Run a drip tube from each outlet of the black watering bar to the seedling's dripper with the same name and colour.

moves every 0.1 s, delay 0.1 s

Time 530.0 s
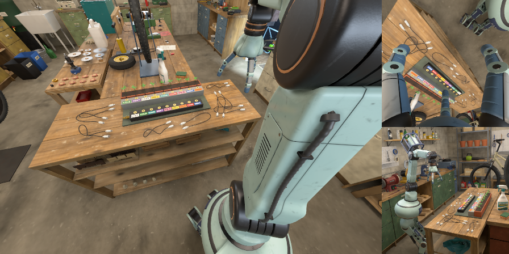C551 R550567372500600501420501441142t500418647i571541647m429541647e537506286

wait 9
Rt500501500i499500500m501500500
R500499500t500512500i490494500m510494500
R500497500
Rt500511499i491495499m509495499
Rt500507499i491495499m509495499
Rt500506500i490495500m510495500
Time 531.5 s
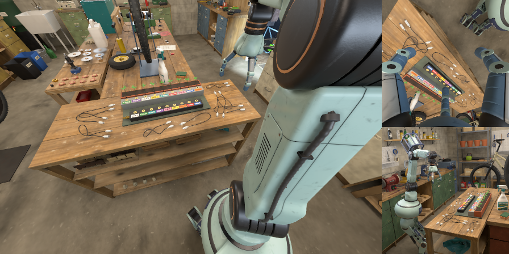C551 R550566372500600501420501441123t500430647i560535647m440535647e537506286

Rt500505500i490494500m510494500
Rt500505500i489494500m511494500
Rt500507500i490494500m510494500 B502500497
Rt500508500i490494500m510494500 B509498487
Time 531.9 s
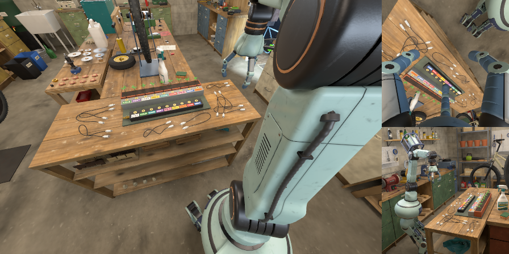C551 R550566372500600501420501441101t500438647i549528647m451528647e537506286

Rt500509500i490494496m510494496 B519496471
Rt500509500i490494493m510494493 B530493454
Rt500509500i489494488m511494488 B538491442
Rt500510498i489494489m511494489 B543489435
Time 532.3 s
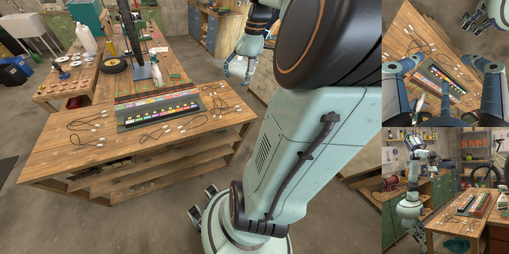C551 R550566372500600501420501441074t500448647i536521643m464521643e537506286

Rt500512493i490494493m510494493 B544489432
Rt500512490i491494497m509494497 B542490435
Rt500512488i495497499m505497499 B536491444
Rt500510493i495497500m505497500 B528493457
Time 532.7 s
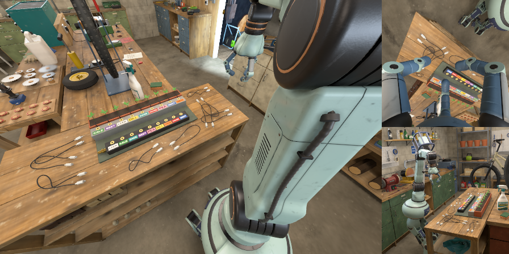C551 R550566372500600501420500441045t500462640i524514633m476514633e537506285

Rt500508496i496498500m504498500 B517496474
Rt500506499 B507499490
Rt500505499
Rt500505500
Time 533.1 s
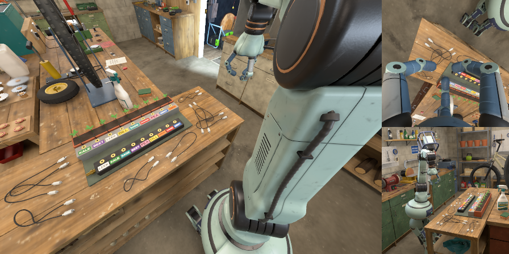C551 R550566372500600500420500441029t500474633i518511633m482511633e537506285

Rt500503499i499499499m501499499
Rt500505498i495497497m505497497
Rt500501499i497498499m503498499
Rt500504498i494497497m506497497
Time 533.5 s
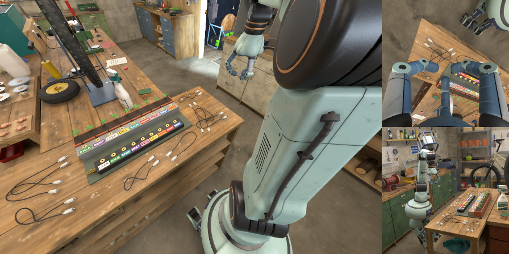C551 R550566372500600501420501441021t500479631i516509631m484509631e537506285

Rt500500502i503502502m497502502
hold
hold
R493501498500499500500t500499500
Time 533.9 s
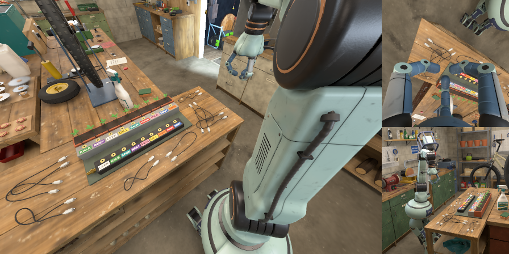C551 R550566372500600501420501441021t500480632i516509632m484509632e537506286

R483503494499497501500
R469506490499496504500
R459508486500496506500
R452509484501498508500
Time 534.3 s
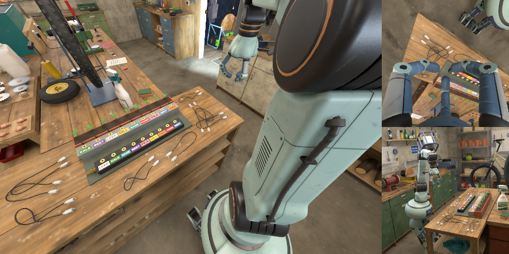C551 R540568369497600500422497437025t500479632i518510633m482510633e535505281

R449510482501500509500
R448510482500499510500
R449510482499498510500
R449510482498498509500
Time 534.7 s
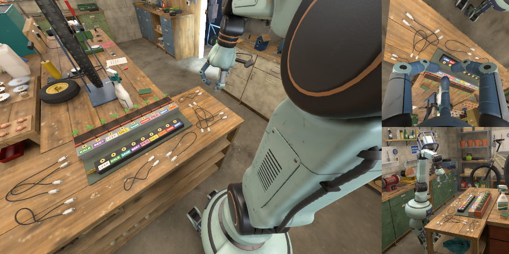C551 R518573361484599500425488435025t500479632i518510633m482510633e535504274

R450510480497498509500
R452510477496500510500
R454510473496504511500
R461510467495510512500
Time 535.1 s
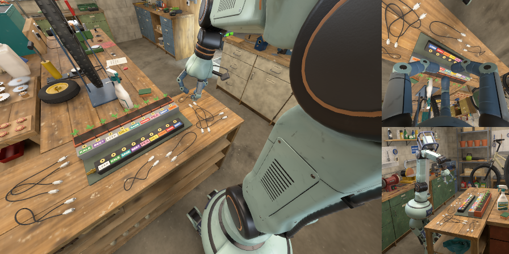C551 R499576353474596497427478435025t500479632i518510633m482510633e536504272

R472510463493515513500
R486513465492520512500
R497519470490523510500
R502530477487522507500
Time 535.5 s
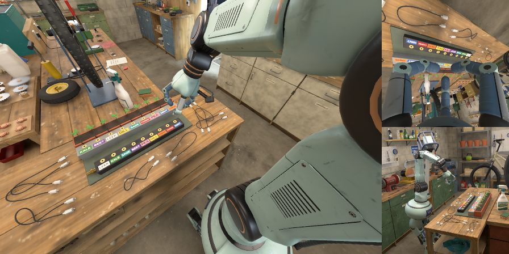C551 R486582337455589496420457459025t500479632i518510633m482510633e541503258

R502540484483521504500
R501545491482518501500
R500546494482515499500
R500546496482514498500
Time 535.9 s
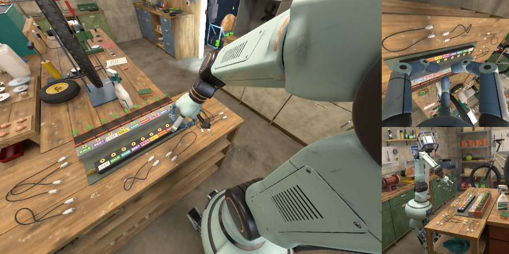C551 R486597331449585491415448491025t500479632i518510633m482510633e539503262

R500545498482513497500
R500544500483512496500
R500543501484511496500
R500544501485511496500
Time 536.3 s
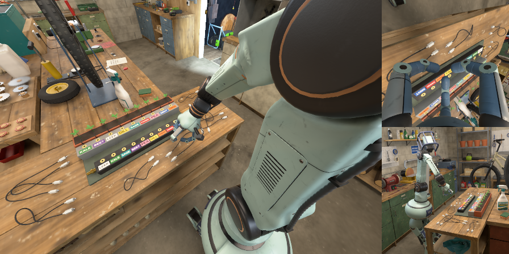C551 R486617329449583479414453522025t500479632i518510633m482510633e533505281

R500543501486511496500
R500541501488509495500
R500536501490506496500
R500525501494503498500
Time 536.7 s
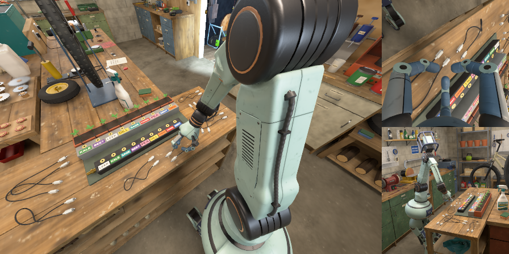C551 R486638329450581468417467545025t500479632i518510633m482510633e526515305

R500516500
R500507499
hold
hold
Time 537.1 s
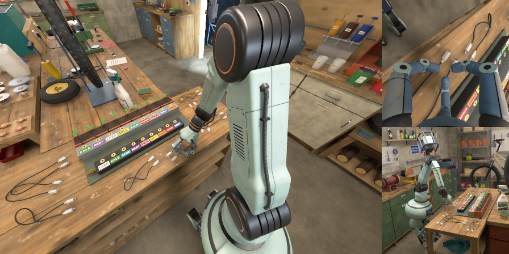C551 R486644329451580465418470548025t500479632i518510633m482510633e525517310

R497502497
R492504493500499499500
R486507488
R482511486501498499500
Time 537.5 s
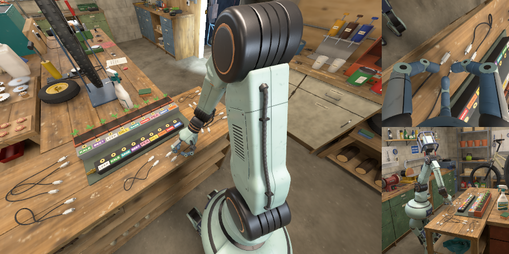C551 R485644327451580465417470547025t500479632i518510633m482510633e524517309

R487517490
R495519496
R500516500
R501510501t500506500i496497500m504497500
